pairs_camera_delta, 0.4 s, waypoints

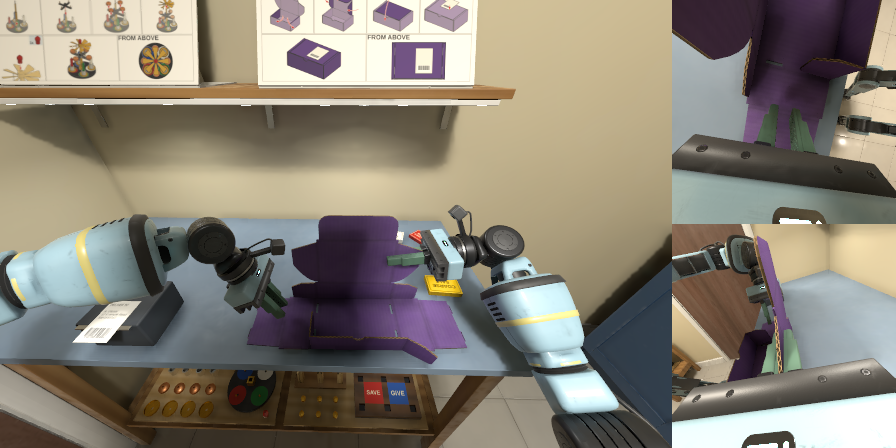R 119 73 482, -99 13 11, 2 -53 85, 2. L -122 181 493, 45 74 49, -1 56 -83, 17. Base. Camera 468, 0 -83 -56

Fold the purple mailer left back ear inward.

R: position x=-2 y=+5 z=+4 rotation rx=-0.4 ry=+0.1 rz=+0.0 grip=-2 | L: position x=+13 y=-39 z=+58 rotation rx=-0.1 ry=+6.5 rz=-10.6 grip=-10 | base forward=+0 left=+0 turn_left=+0.0
